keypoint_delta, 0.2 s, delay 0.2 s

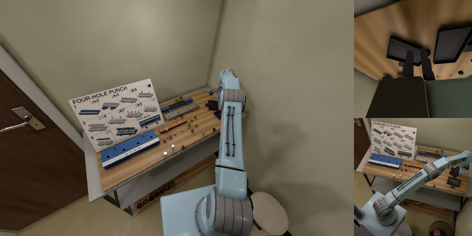R 320 576 760, -1 100 0, 50 0 -87, 14. Head -12 45. Camera 642, 0 71 71, 100 0 0

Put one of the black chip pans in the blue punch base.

R499501501488500489513500514 E500500
